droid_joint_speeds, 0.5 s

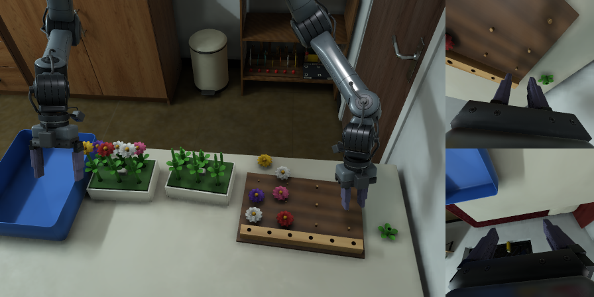R joints -13 19 -13 121 -8 -71 29, 450 -219 1042, 57 0 -82, 0 100 0, 94. L joints -16 23 26 81 -41 -45 37, 347 538 858, 33 9 -94, -28 96 0, 34. Torso joints 639. Base. Camera 964 294 1787, -64 -12 -76, -12 99 -5

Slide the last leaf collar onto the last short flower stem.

[0.00, 0.00, 0.00, 0.00, 0.00, 0.00, 0.00, 0.00, 0.43, 0.24, -0.02, -0.85, 0.13, 0.25, -0.19, 0.63, 0.000, 0.000, 0.000, 0.000]
